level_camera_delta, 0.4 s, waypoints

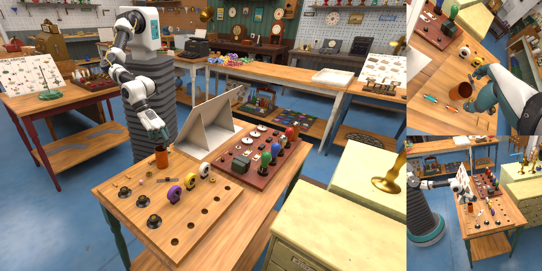R -176 465 723, -1 100 0, 78 1 -63, 72, tips 15 3 124, 24 90 125, 6 91 125, -10 40 66, -22 39 59. Base. Camera 597, 1 51 86, 100 -1 0

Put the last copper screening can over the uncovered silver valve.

R506547503500501499501t500499500i500500500m500501501r500501499l501500500 B500500500
